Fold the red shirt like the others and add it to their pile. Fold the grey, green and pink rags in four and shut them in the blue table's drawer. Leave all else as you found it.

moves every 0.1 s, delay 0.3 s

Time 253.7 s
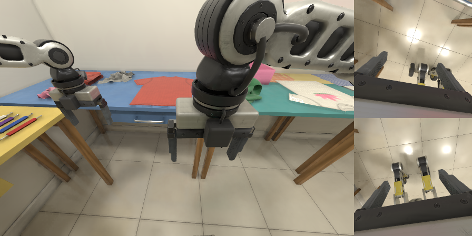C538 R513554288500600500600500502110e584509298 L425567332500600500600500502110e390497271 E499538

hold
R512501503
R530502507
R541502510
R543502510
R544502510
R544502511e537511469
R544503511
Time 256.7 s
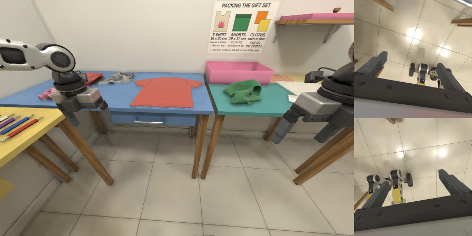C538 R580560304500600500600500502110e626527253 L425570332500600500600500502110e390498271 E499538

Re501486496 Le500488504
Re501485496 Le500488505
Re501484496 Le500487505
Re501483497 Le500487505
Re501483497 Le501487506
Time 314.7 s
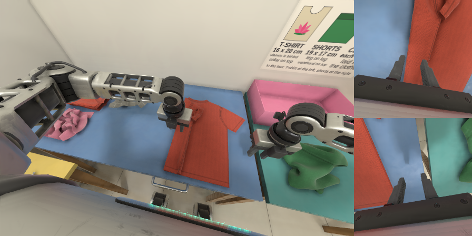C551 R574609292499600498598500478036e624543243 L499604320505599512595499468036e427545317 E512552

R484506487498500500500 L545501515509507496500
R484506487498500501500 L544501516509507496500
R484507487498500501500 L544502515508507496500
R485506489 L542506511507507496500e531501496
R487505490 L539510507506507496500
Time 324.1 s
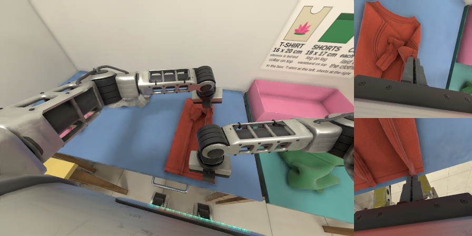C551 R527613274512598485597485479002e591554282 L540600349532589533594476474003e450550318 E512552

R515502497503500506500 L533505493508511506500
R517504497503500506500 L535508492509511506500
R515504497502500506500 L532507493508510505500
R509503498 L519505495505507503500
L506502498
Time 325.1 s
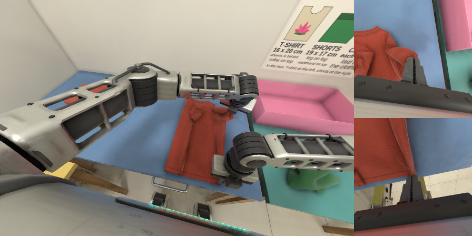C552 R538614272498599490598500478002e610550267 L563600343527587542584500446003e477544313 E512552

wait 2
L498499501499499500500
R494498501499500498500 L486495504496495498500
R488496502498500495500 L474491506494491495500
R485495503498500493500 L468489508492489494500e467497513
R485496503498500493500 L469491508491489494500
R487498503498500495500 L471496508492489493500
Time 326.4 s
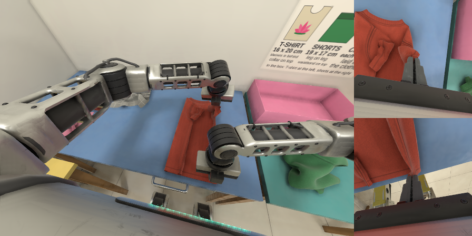C551 R529612274510598485597487479002e596553279 L544596348531589533593479469003e456546319 E512552

R491506501498500496500 L479516504497492492500
R490506502498500495500 L480518505497492492500
R490510502497501494500 L480525505496492491500e475514490
R491512503497501493500 L480532504496493490500e476516488
R493511502498500495500 L486529503498496493500
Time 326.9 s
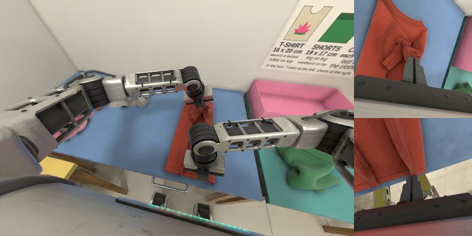C551 R524614274518597481595478479002e586554285 L531602351540586531592462488003e439553317 E512552

R496508501 L493521501
R499504500 L498510500500500500500
L499504500
hold
hold
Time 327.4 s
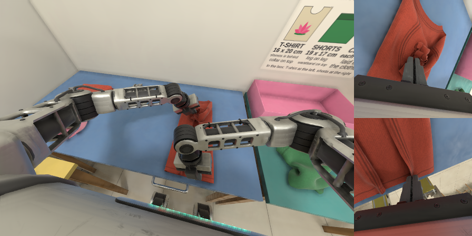C552 R520619275526594476593469480002e577558287 L523615353548582531586450499003e429561312 E512552

hold
hold
R498499501501500503511 L498498500500500503511
R496498501501500506524 L496497501500500506524
R495498501501500507500 L496498501500500507500
R495498501501500507500 L496498501500500508500
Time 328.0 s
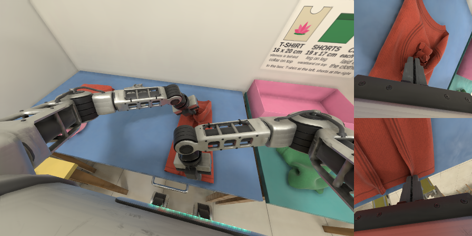C551 R519620276526594477593470480003e576558287 L522617353547583531587451499008e429561312 E512552

R493498502502500508500 L493497501500501511500
R491498502502500509500 L489497501500501514500
R491499502502500510500 L488497502500502516500
R491497503503500510510 L488495502500503516509
R495490507504500507500 L487489501501504514500
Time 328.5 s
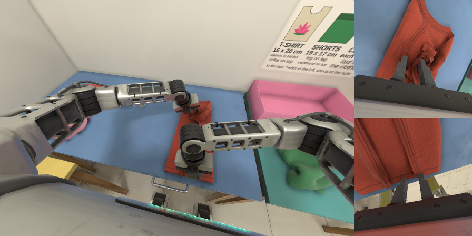C551 R516619276512597480596484479026e581558286 L519615353533589530594466498027e432558314 E512552

R499483511505500504509 L485482501503504512509
R501480514506500503500 L484478501503505512500e499482506
R505481515506500502500 L484480501503505511500e498481506
R517487522507500500500 L483487502502504506500
R529493529508500498500 L481495502501503502500
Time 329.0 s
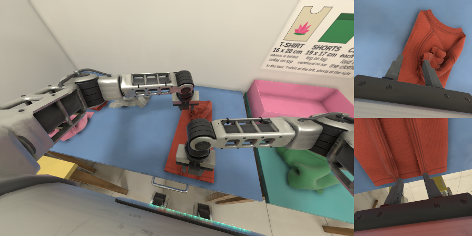C551 R513613280499599487598498479045e585557284 L512609354511594532599492491045e437551317 E512552

R534495533509500498500 L481498502
R535496533509500498500e526482488 L481499502500501500500
R535496534509500498500e526484486 L481499502500501500500
R535496533509500498500e522488485 L481499503501502500500
R536496533509500498500 L481498503501502500500
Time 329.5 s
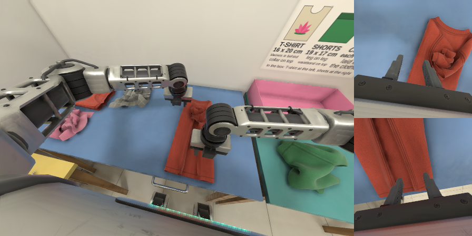C551 R524608293500600500598500479045e595549281 L503604355505594534599500485045e431545318 E512552

R536495533508500498500 L481498502
R535495533508500498500 L481499502500502500500
R535495533509500498500 L480499503501502500500
R535495533509500498500 L481498503
R535495533509500498500 L481498502501501500500
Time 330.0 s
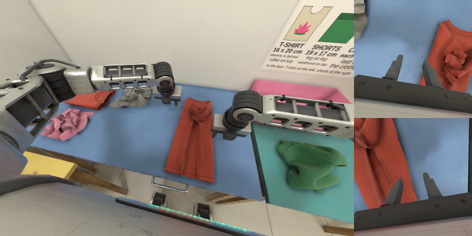C551 R546605313504598518598500479045e608542273 L491603357506593535598500482045e421544316 E512552

R535495533509500498500e510492489 L481498502500502500500
R533495531509501498500 L482498503500502500500
R520497519 L489499502
hold
R500500500 L500500500
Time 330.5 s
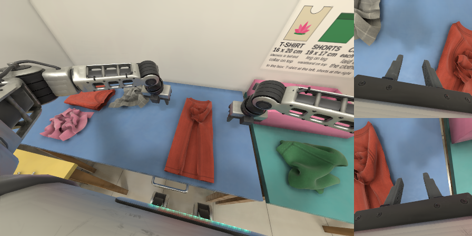C551 R565602331507594534598500479045e614539266 L481602358507593536598500479045e411543312 E512552

hold
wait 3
R499501499
hold
hold
hold
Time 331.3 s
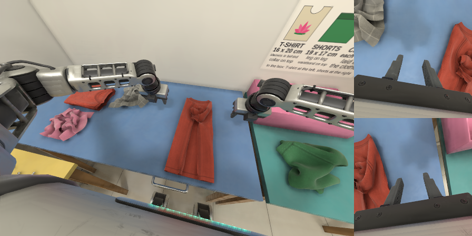C551 R568602334508593536598500478045e615538264 L479602359508593536598500479045e409542311 E512552

R492500504499493499500
R485500508498486499500
R482500510497484499500
R482500510497484499500
R482500509497484499500
R482500509497484498500
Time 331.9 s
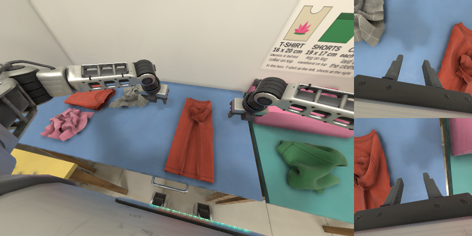C551 R565602335505593536599499488045e614538266 L479602359508593536598500479045e409542311 E512552

R482500509497484498500
R482500509497484499500
R482500509497484499500e487497513
R482500509497484499500e486495514
R482500508497484499500
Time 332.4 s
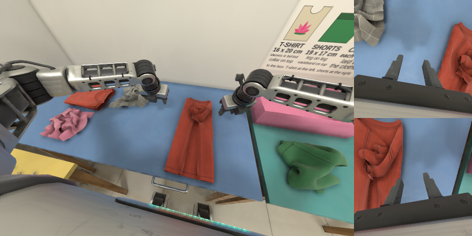C551 R555602340498595530598496519045e607538274 L479602359508593536598500479045e409542311 E512552

R483500508497485499497
R483500509497485499500
R482500509497484498500
R482500509497484498500
R483500509497484499500
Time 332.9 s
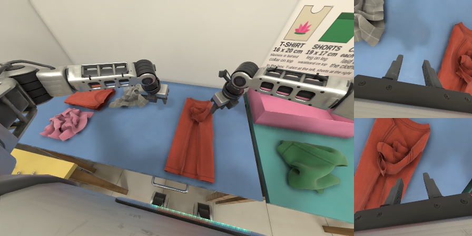C552 R545602345492597523588497548044e600537281 L479602359508593536598500479045e409542311 E512552

R483500508497484499500
R483500508497484499500
R483500508497485499500
R483501508498485499500
R483506508499484499500
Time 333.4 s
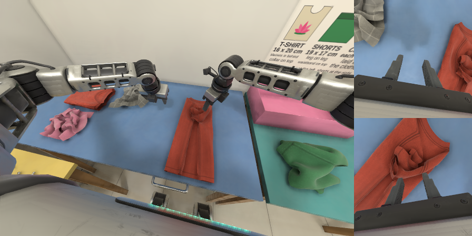C551 R536602350488598514569498572042e589538288 L479602359508593536598500479045e409542311 E512552

R483510508500484499500
R483512508500485499500
R483512508500485500500
R483512507500485500500
R485511507501486500500
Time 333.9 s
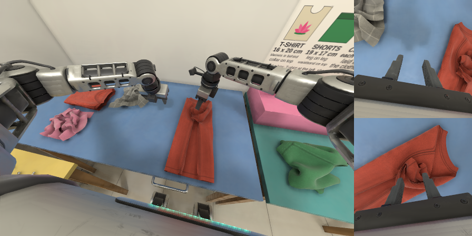C551 R527605354487599506545500589042e576540294 L479602359508593536598500479045e409542311 E512552

R491506504501492500500
R497502501
hold
R500500500500500500500
hold
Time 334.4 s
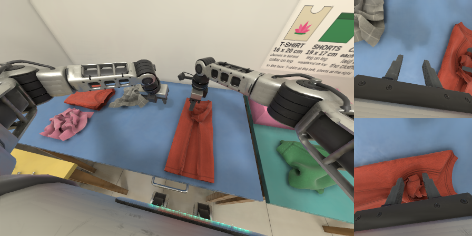C552 R519610358486599503522500598042e563543296 L479602358508593536598500479045e409542311 E512552

hold
hold
hold
R501500501
R501500502
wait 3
R500508500500500500497
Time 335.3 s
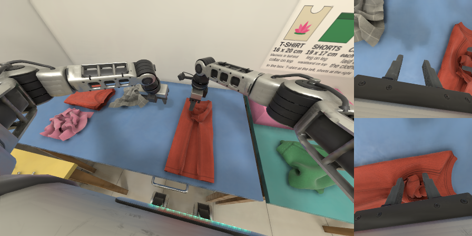C551 R519610358486599503522500598042e563543296 L479602359508593536598500479045e409542311 E512552

R500515500500500500496
R500518500
R500516500
R500510500
R500503500
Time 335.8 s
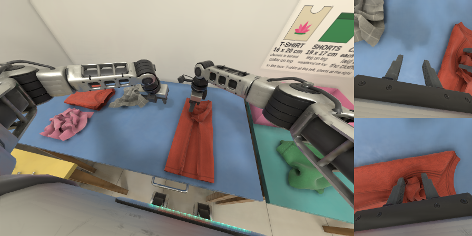C551 R519614358486599503522500598038e561545295 L479602358508593536598500479045e409542311 E512552

hold
R500500500500500500488
hold
hold
hold
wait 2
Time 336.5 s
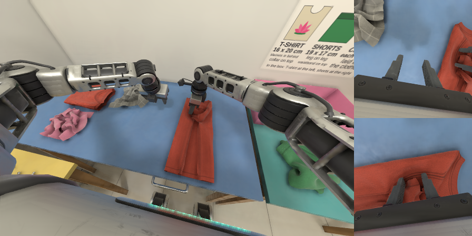C551 R519618358486599503522500598038e560547295 L479602359508593536598500479045e409542311 E512552

R500500500500500500490
R500500500500500500490
R500500500500500500497
hold
R500500500500500500493
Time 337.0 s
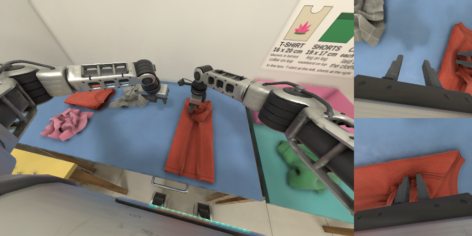C551 R519618358486599503522500598016e560547295 L479602359508593536598500479045e409542311 E512552

R500500500500500500493
hold
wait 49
R501498500
R505489499e511490501
R510478498
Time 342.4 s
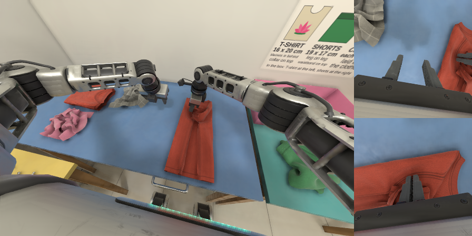C551 R519618358486599503522500598004e560547295 L479602359508593536598500479045e409542311 E512552

R513473497
R512474497
R507484499
R502495500
hold
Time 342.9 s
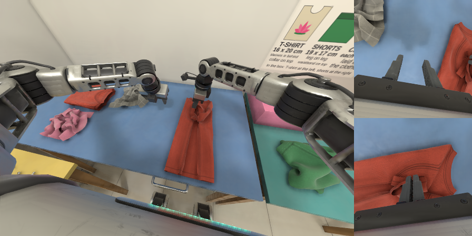C551 R523609357486599503522500598004e567542295 L479602359508593536598500479045e409542311 E512552

R500500500
hold
R500500500
hold
R503497500
R512487498
R521476497
R526472497
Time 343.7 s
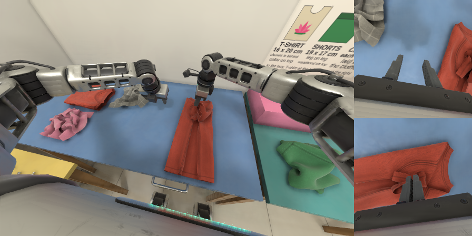C551 R524606357486599503522500598004e569540295 L479602359508593536598500479045e409542311 E512552

R526473496
R530478495499500498500
R534483494499500496500e522487491
R536485494499500495500e520486492
R536488493499499495500e519488492
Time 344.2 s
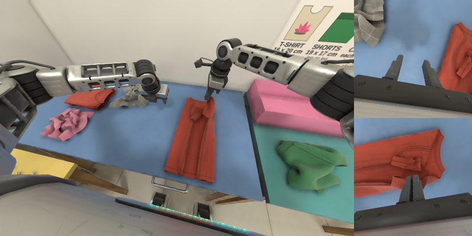C551 R535595356486599503522500598004e580535293 L479602359508593536598500479045e409542311 E512552

R533496494498500495500 Le499499500
R531502495498500494500
R530506495499500493500
R529507494499500493500
R529507494498500493500
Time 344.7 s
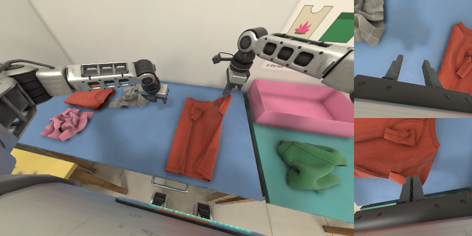C552 R555588352496600501522500598004e591529288 L479602359508593536598500478045e409542311 E512552

R527506495498500493500
R516503497
R505501499
hold
hold
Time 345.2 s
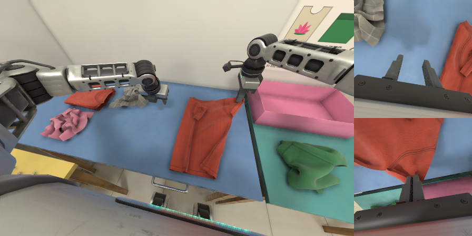C551 R569591349507600498521500598004e596529285 L479602359508593536598500479045e409542311 E512552

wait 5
R511512497500500497500
R522523494499500495500
R518525495499500496500
R507519498
R493505501500500501500
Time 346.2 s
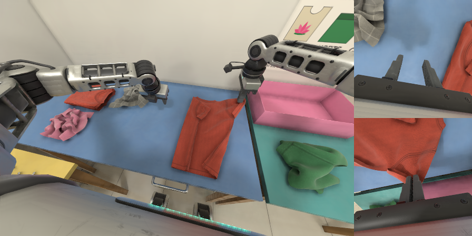C551 R572593348510599498521500598004e597530284 L479602359508593536598500479045e409542311 E512552

R484491504
R479484506501500502500
R478484506501500503500
R478488506500500503500
R476492506500500503500e488495507
